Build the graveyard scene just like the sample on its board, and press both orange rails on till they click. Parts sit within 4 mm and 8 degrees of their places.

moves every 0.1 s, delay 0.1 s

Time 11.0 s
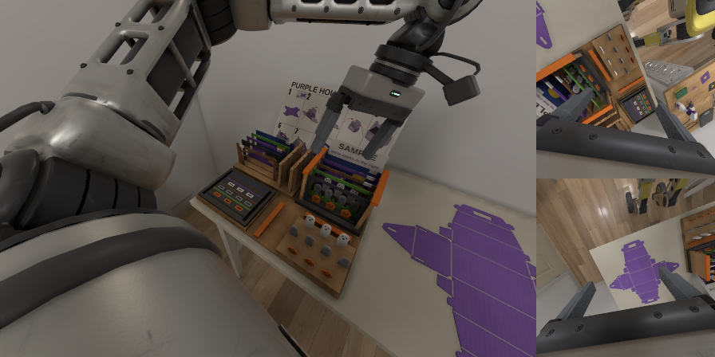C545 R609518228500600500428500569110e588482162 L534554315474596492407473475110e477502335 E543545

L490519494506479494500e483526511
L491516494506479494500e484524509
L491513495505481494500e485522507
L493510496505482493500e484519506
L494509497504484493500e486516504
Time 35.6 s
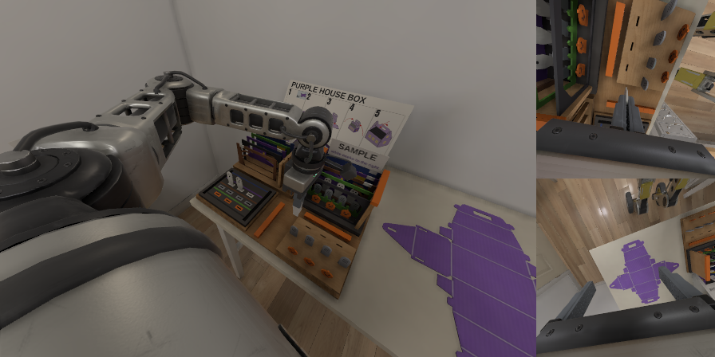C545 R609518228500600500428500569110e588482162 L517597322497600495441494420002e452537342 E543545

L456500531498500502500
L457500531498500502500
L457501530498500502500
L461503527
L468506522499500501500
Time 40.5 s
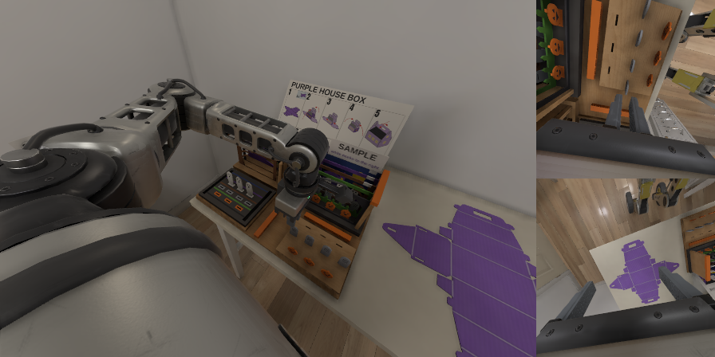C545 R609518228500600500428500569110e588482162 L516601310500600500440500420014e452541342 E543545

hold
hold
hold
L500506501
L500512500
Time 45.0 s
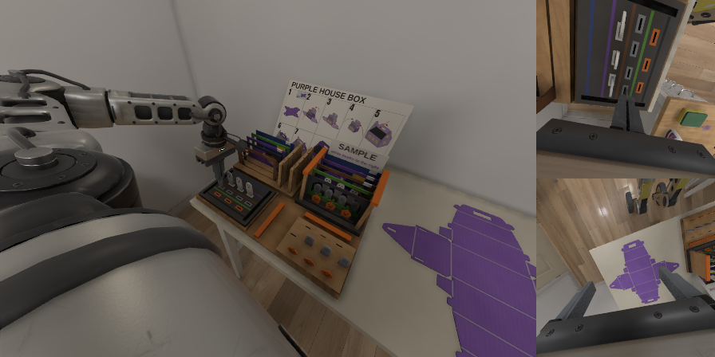C545 R609518228500600500428500569110e588482162 L460605353493599490440488421002e407531320 E543545

L501501502
L502501502500499500500
L502501503
L501501501
L500502500503500498500
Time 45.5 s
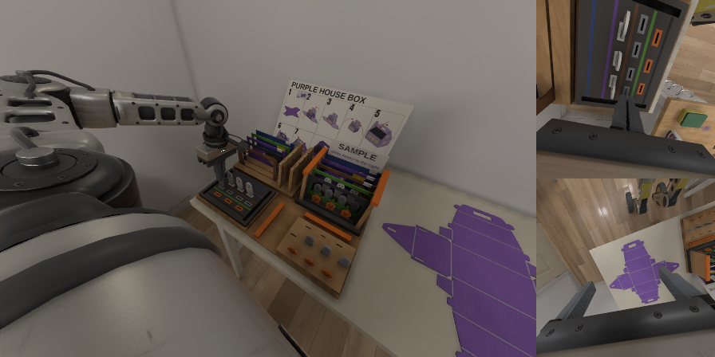C545 R609518228500600500428500569110e588482162 L461606354492599489441487420002e408532321 E543545

L498505498507500495500
L497506497509500493500
L498504498506500495500
hold
hold
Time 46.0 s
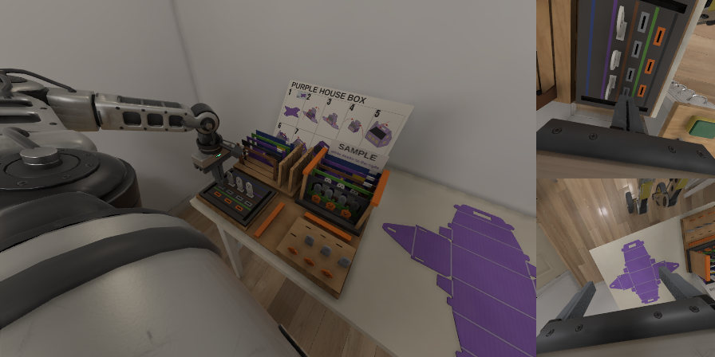C545 R609518228500600500428500569110e588482162 L460608353500600499440499420002e403530316 E543545

hold
L500500500500500500512
Le499503500
hold
hold
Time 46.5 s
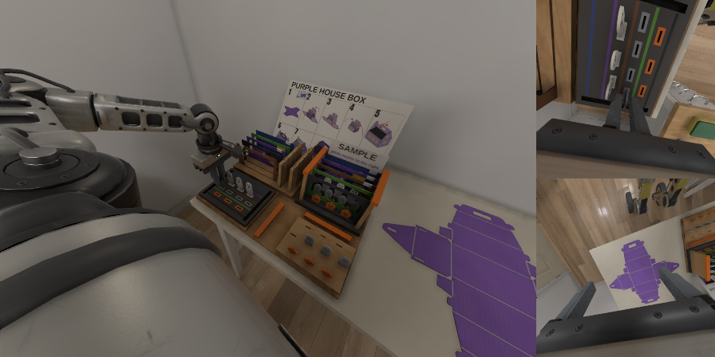C545 R609518228500600500428500569110e588482162 L460608353500600499440500420014e403530315 E543545

L500498499
L500493499
L501487499
L506481496
L513478491
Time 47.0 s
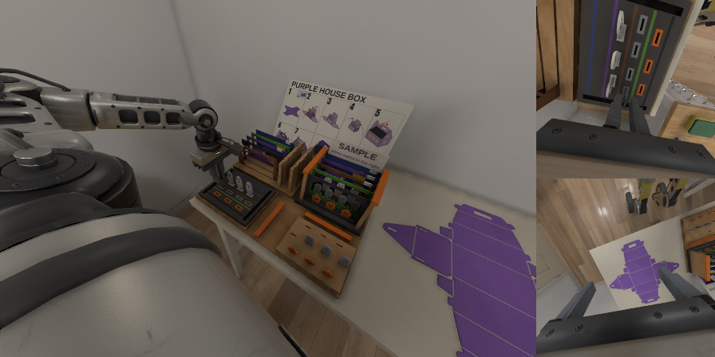C545 R609517228500600500428500569110e588481162 L460605352500600499440499420014e402530315 E543545

L524485482
L535495474
L540500470
L542501469
L542502468500500500500e529508527
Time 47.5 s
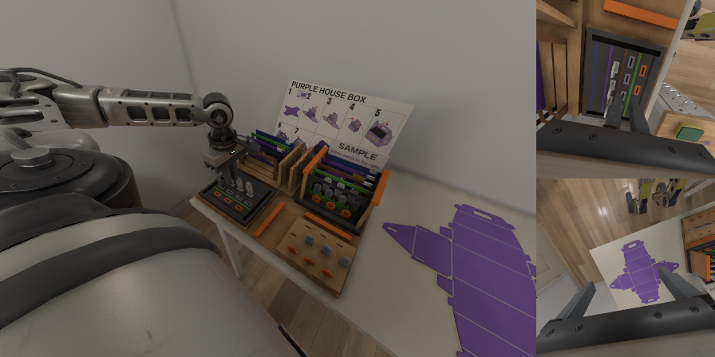C545 R609517228500600500428500569110e588481162 L475598342500600499440500420014e407531320 E543545

L542502468e534506528
L543501468e541506528
L542501469
L542501468
L542501468
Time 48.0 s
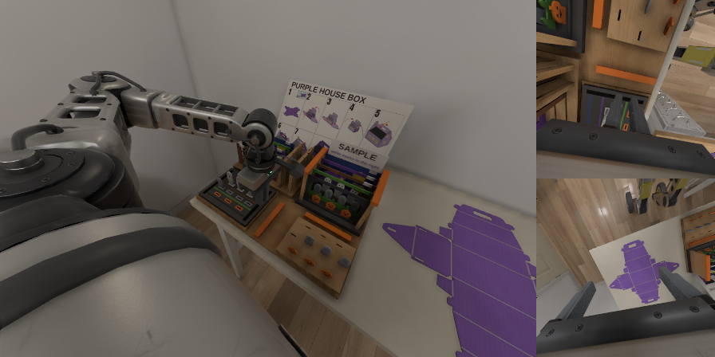C545 R609518228500600500428500569110e588482162 L498599324499600500440500420014e427536335 E543545

L542501468
L542501469
L538502472
L533504475e547505501
L521507483
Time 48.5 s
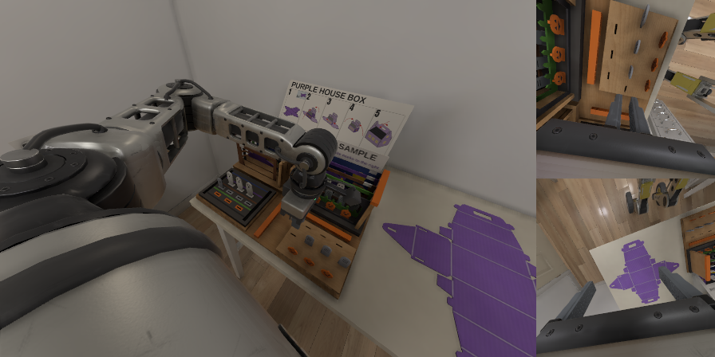C545 R609518228500600500428500569110e588482162 L520600307499600500440499420014e458541342 E543545

L511508492
L504506497
hold
hold
hold
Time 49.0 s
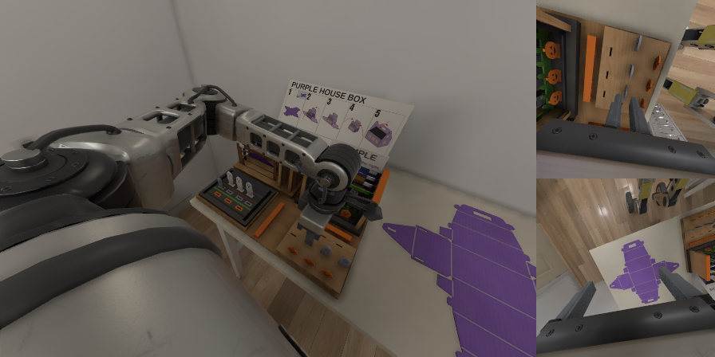C545 R609518228500600500428500569110e588482162 L527603302500600500440499420014e467543342 E543545

L499506501
L500513501
L500515500
L500514499
L500508500
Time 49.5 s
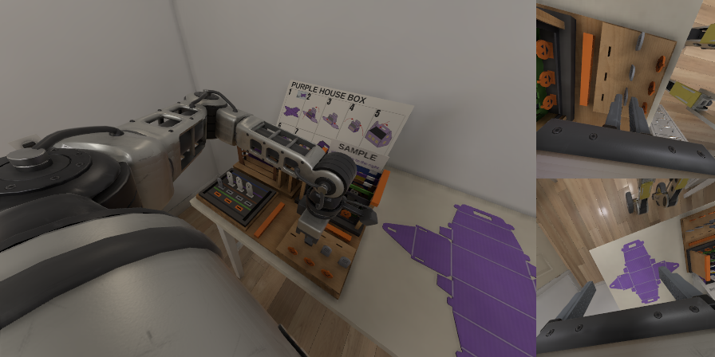C545 R609518228500600500428500569110e588482162 L527608302500600499440499420014e467545341 E543545

hold
L500500500
L500500500500500500486
hold
hold
hold
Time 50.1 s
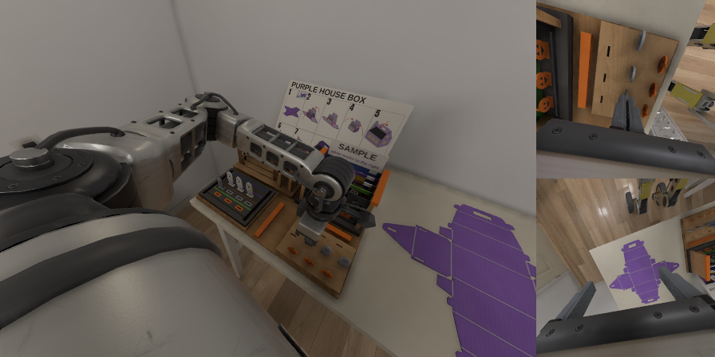C545 R609518228500600500428500569110e588482162 L527610302500600500440499420002e467546341 E543545

L500497500
L500491500
L499484501
L498478501
L492479506
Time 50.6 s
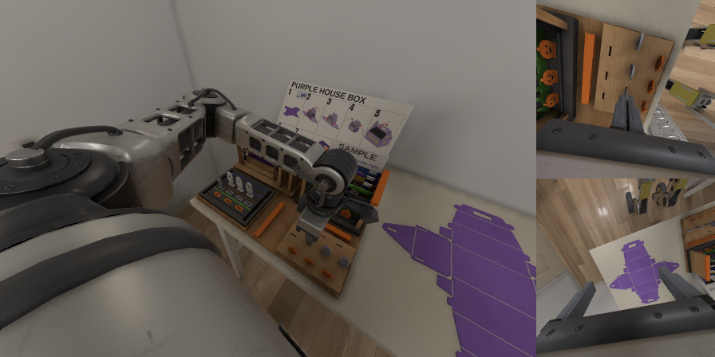C545 R609518228500600500428500569110e588482162 L526604302500600500440500420002e466544341 E543545

L481486515499500501500
L470493523
L462498529498500502500
L459501531498500502500
L458501532498500502500
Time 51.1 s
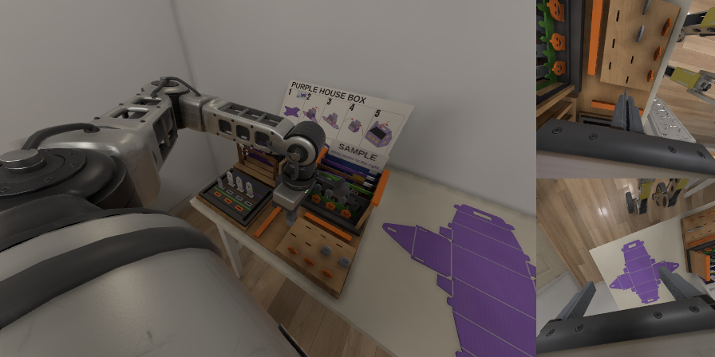C545 R609518228500600500428500569110e588482162 L512599313498600497440497420002e449540341 E543545

L458501532498500502500
L458501532498500502500
L458500533499500502500
L458500533498500502500
L458501532498500502500
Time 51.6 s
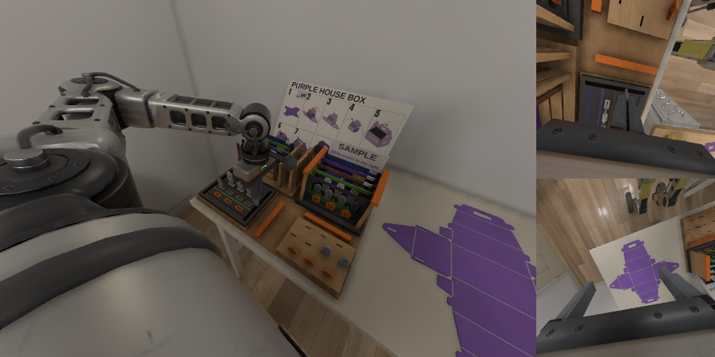C545 R609518228500600500428500569110e588482162 L489599331495600494441492420002e422535332 E543545

L459501532498500502500
L463502529
L470506523499501501500
L480510515
L491512507500500501500
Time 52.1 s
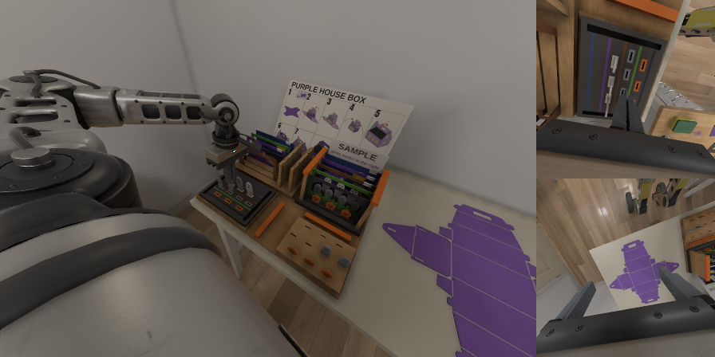C545 R609518228500600500428500569110e588482162 L470601346493599490440488421002e410532322 E543545

L497510502
hold
L500501500
hold
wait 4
L501503501
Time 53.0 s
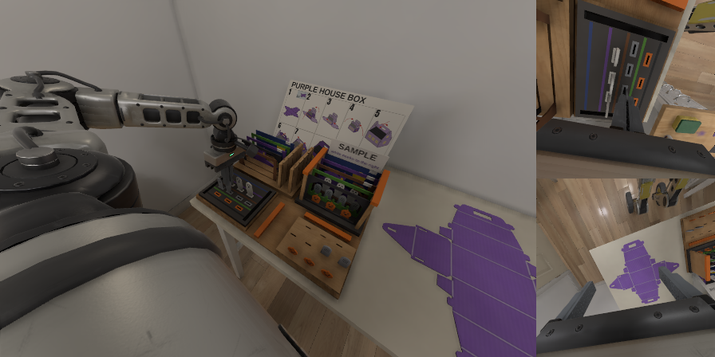C545 R609518228500600500428500569110e588482162 L468605347492599490441488420002e409532322 E543545

L501505501499500500500
L501504501
L502501501
L502501502
L502501502
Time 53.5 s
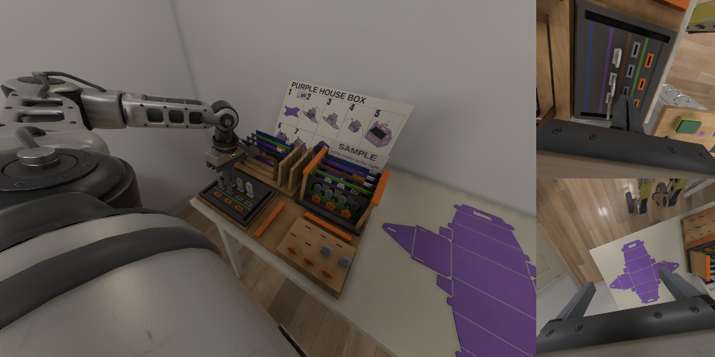C545 R609518228500600500428500569110e588482162 L469606348492599489441487421002e410533323 E543545

L501501501502500499500
L500502500503500498500
L498505499506500495500
L498507497509500493500
L498504498507500495500
